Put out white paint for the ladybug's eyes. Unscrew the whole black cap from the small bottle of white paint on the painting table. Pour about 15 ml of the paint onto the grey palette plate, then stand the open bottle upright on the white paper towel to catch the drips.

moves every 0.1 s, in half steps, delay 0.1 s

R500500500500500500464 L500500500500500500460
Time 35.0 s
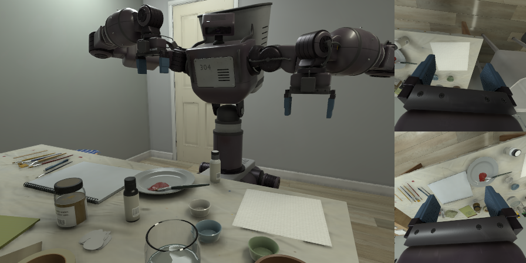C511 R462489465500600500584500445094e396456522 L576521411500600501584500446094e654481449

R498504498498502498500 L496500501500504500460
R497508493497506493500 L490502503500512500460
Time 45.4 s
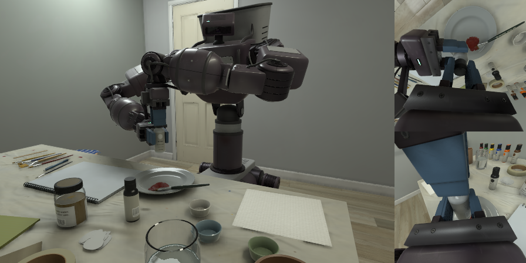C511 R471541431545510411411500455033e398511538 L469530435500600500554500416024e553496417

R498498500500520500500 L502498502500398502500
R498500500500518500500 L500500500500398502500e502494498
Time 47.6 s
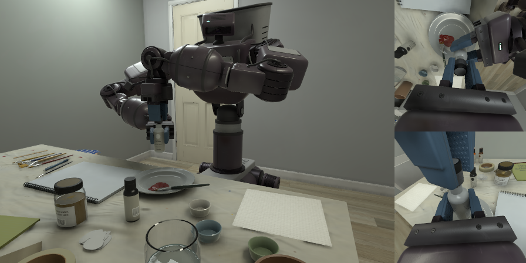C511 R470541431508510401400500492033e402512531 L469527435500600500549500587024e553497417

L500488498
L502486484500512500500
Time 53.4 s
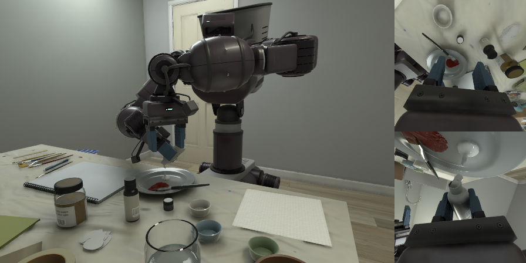C511 R482558434573557461517540590033e420537534 L481537390500600500411500455058e564481411

hold
hold
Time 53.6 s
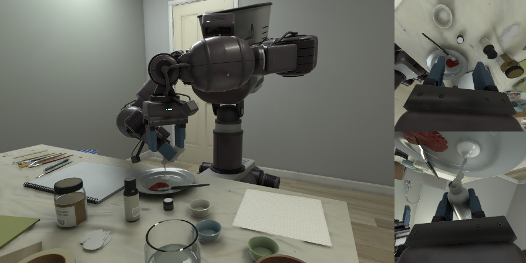C511 R482558434573557461517540590033e420537534 L481537390500600500411500455058e564481411

hold
hold
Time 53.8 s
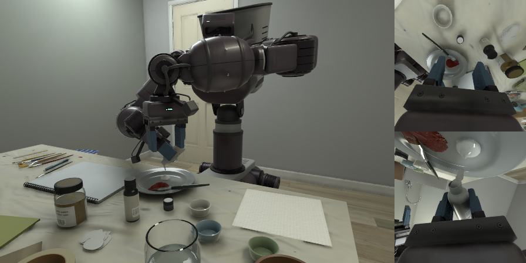C511 R482558434573557461517540590033e420537534 L481537390500600500411500455058e564481411

hold
hold
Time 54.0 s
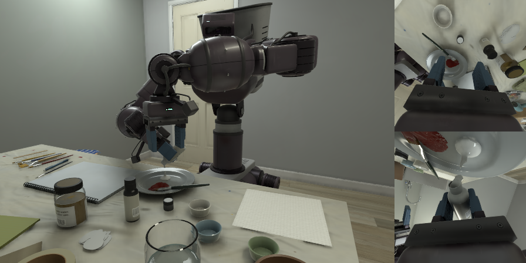C511 R482558434573557461517540590033e420537534 L481537390500600500411500455058e564481411

hold
hold
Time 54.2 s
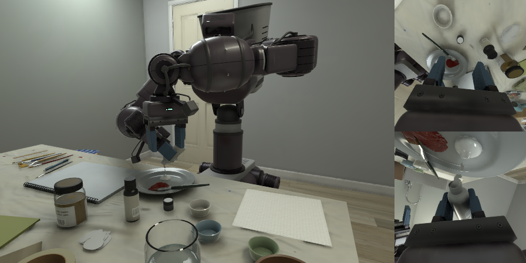C511 R482558434573557461517540590033e420537534 L481537390500600500411500455058e564481411

hold
hold
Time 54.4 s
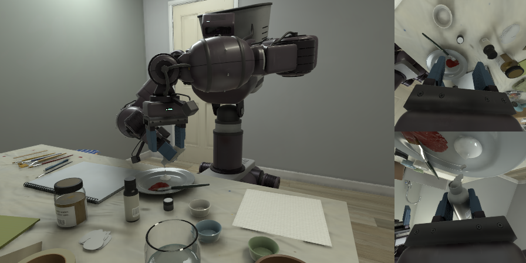C511 R482558434573557461517540590033e420537534 L481537390500600500411500455058e564481411

hold
hold
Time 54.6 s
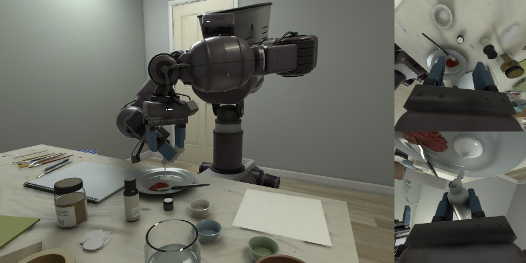C511 R482558434573557461517540590033e420537534 L481537390500600500411500455058e564481411

hold
hold
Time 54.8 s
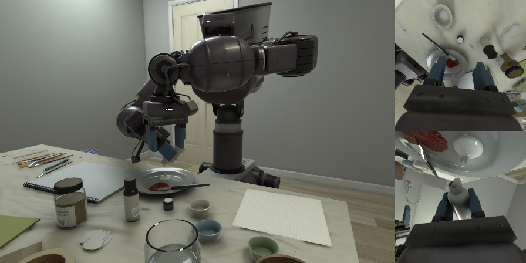C511 R482558434573557461517540590033e420537534 L481537390500600500411500455058e564481411

hold
hold
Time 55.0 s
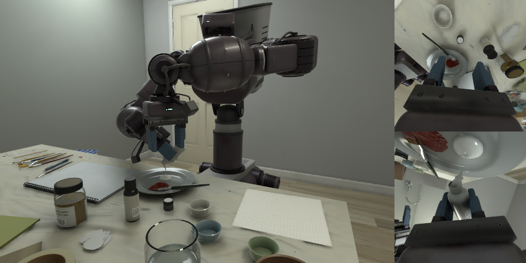C511 R482558434573557461517540590033e420537534 L481537390500600500411500455058e564481411

hold
hold
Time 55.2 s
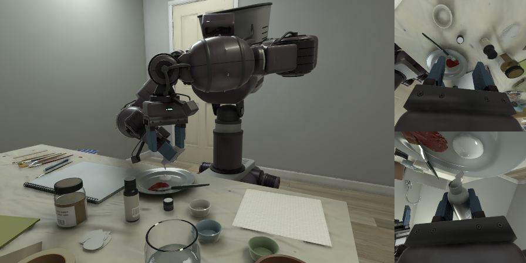C511 R482558434573557461517540590033e420537534 L481537390500600500411500455058e564481411

hold
hold
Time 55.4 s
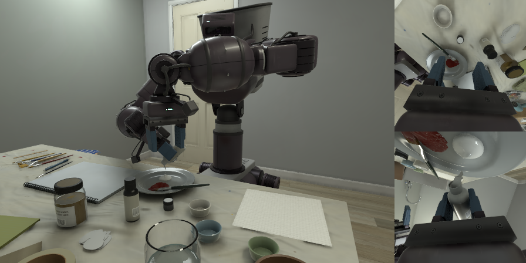C511 R482558434573557461517540590033e420537534 L481537390500600500411500455058e564481411

hold
Re492490497
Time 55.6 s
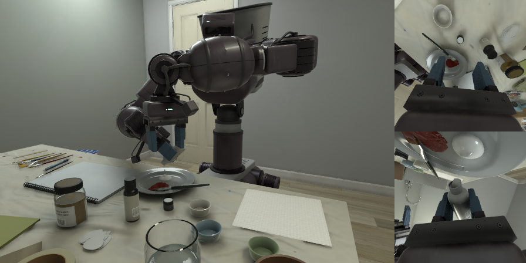C511 R482558434573557461517540590033e420537534 L481537390500600500411500455058e564481411

Re481478493
Re475470490
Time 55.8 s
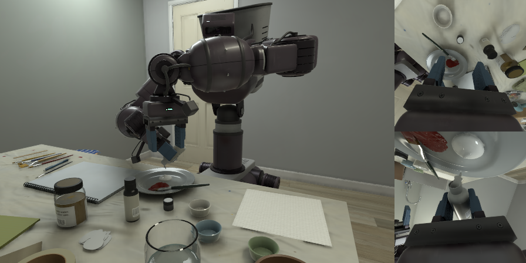C511 R482558434573557461517540590033e419535534 L481537390500600500411500455058e564481411

R500502500499500504500e477474491
R502504500498500512500e483478490
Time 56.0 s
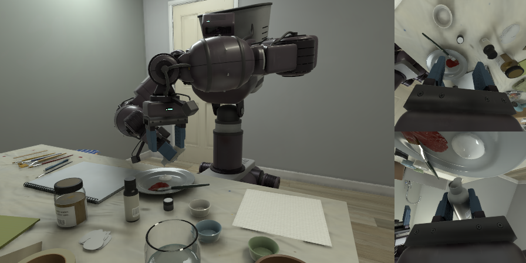C511 R482558434572557461516541590033e416532533 L481537390500600500411500455058e564481411

R506506501496500526500
R508510503492500541500
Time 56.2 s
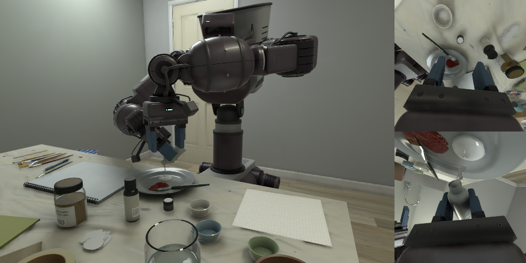C511 R483559434567563460513543589033e415530531 L480537390500600500411500455058e564481411

R510508501488500555500
R508508501487500563500
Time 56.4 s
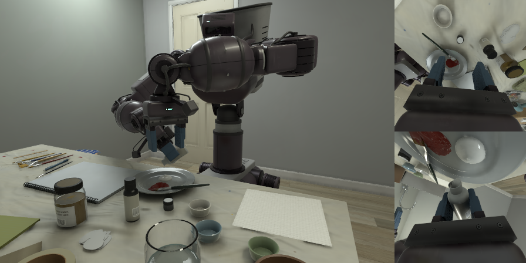C511 R484560434554572457504548587033e414527529 L481537390500600500411500455058e564481411

R506502501485500564500
R504496501479502564500
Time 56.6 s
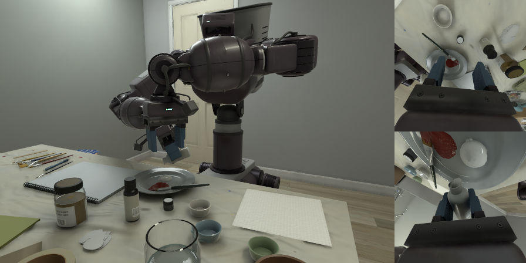C511 R484561434536581453492552585033e414524525 L480537390500600500411500455058e564481411

R500488498469500562500
R499482496459498561500
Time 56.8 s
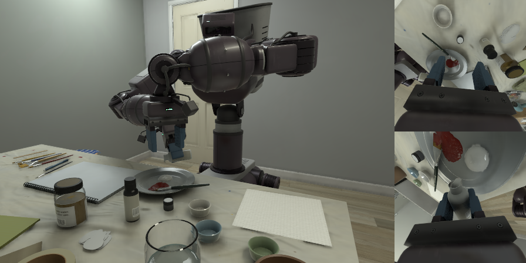C511 R484559434518581445480558579033e415523522 L480537390500600500411500455058e564481411

R495478495449492559500
R495472495441486558500
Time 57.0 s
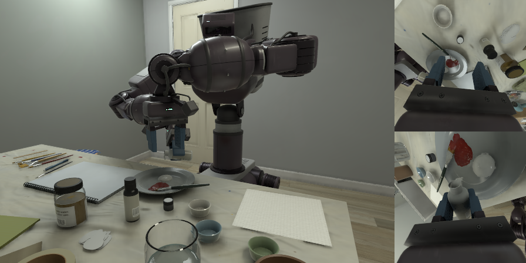C511 R484557434503573431464565567033e416523521 L481537390500600500411500455058e564481411

R493468495439476558500
R493466495439470556500
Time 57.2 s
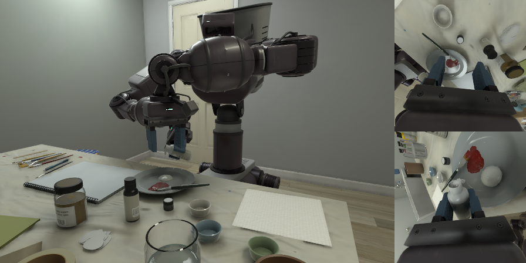C511 R483554433495556417446568549033e415523523 L481537390500600500411500455058e564481411

R491464495441462556500
R490466497447458557500
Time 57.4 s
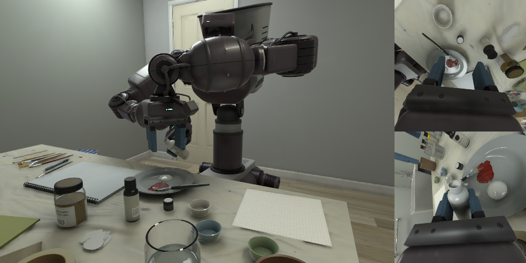C511 R483550433498537407428564527033e412522525 L481537390500600500411500455058e564481411

R493464493455458560500
R502466488463458561500
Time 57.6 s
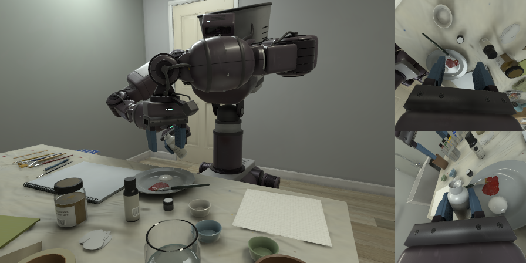C511 R482547432506521402413549505033e409519527 L481537390500600500411500455058e564481411

R515468478471464561500
R533474468480472558500
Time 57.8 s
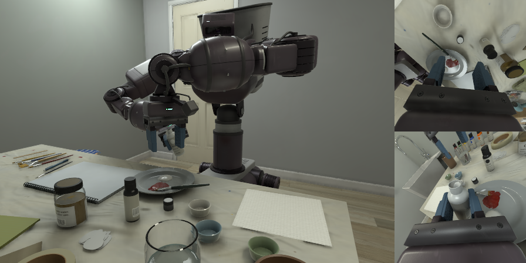C511 R483544430516513402405528488033e407514524 L481537390500600500411500455058e564481411

R555480457485478548500e522454428
R572486450491484533500
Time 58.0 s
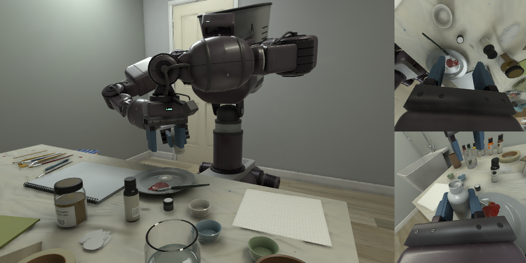C511 R488541426522510403403509479033e409510517 L480537390500600500411500455058e564481411

R585492445495486520500
R595496445499486508500
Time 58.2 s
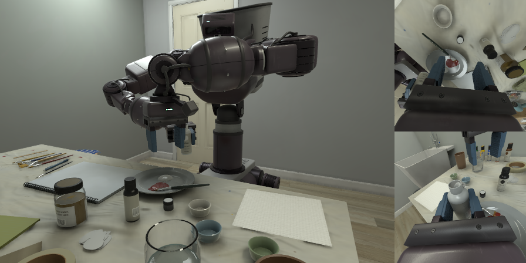C511 R497540420526510404404501474033e415508510 L480537390500600500411500455058e564481411

R599498444500484502500
R599500444500482500500e576498438
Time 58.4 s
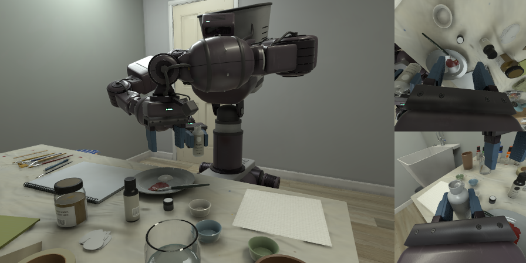C511 R507540414532510406405500468033e422509503 L480537390500600500411500455058e564481411

R599500444500482500500
R599500444500482500500
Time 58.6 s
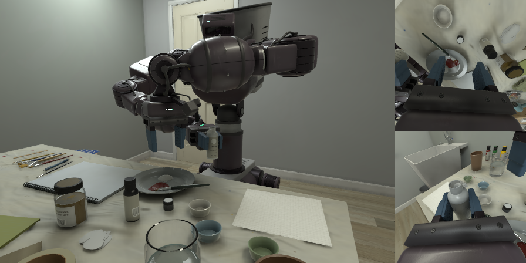C511 R517540408538510408408499462033e431508497 L480537390500600500411500455058e564481411

R597512443502482498500 L500500500
R593530445502484498500
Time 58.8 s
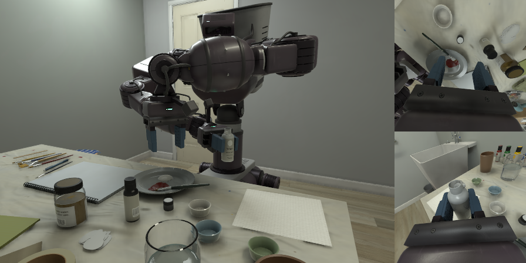C511 R528541402544510411410499456033e440509492 L481537390500600500411500455058e564481411

R581552453502488498500
R566570463500494500500
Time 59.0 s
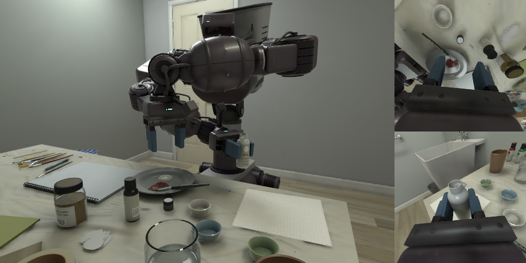C511 R537546397548510413413500451033e450514490 L481537389500600500411500455058e564481411

R546578472500496500500e591560513
R531578482e579550515
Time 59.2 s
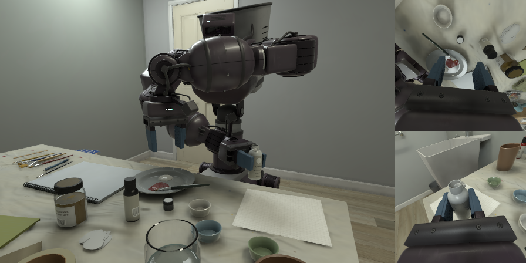C511 R543554394550510414413499450033e460520491 L480537390500600500411500455058e564481411

R518566488e559528509
R511548494e540510500
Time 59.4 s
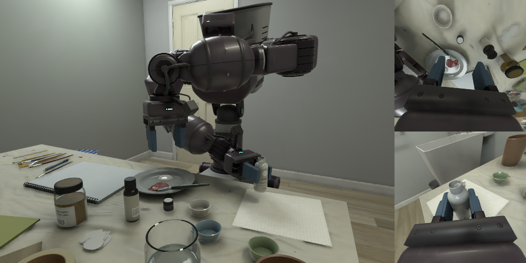C511 R545561393550510414414500450033e467524493 L481537390500600500411500455058e564481411

R505530495e525498495
R500520498e517494496
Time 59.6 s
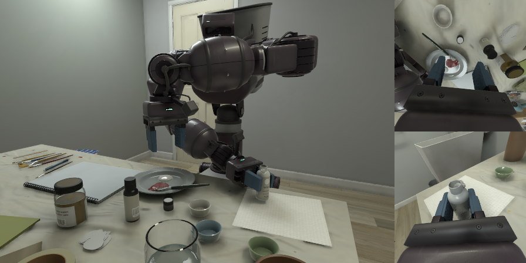C511 R545564392550510414414500450033e470524492 L480537389500600500411500455058e564481411

R500514500e511494495
R500512500e507494495
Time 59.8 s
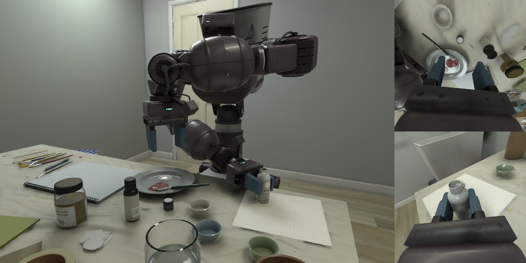C511 R546565392550510414414500450033e471523492 L481537390500600500411500455058e564481411

R500510500e505496495
hold
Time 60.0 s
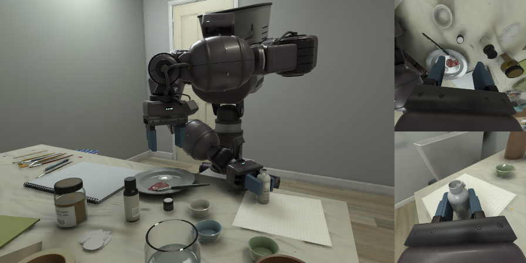C511 R546565393550510414413500450033e471522491 L480537390500600500411500455058e564481411

hold
hold
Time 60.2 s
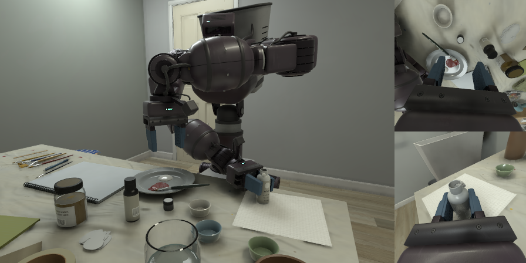C511 R546565392550510414413500450033e471522491 L481537390500600500411500455058e564481411

R500510500
hold
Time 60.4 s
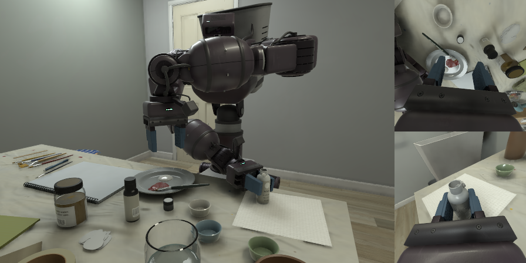C511 R546565392550510414413500450033e471522491 L480538390500600500411500455058e564481411

hold
R500506500502500500535
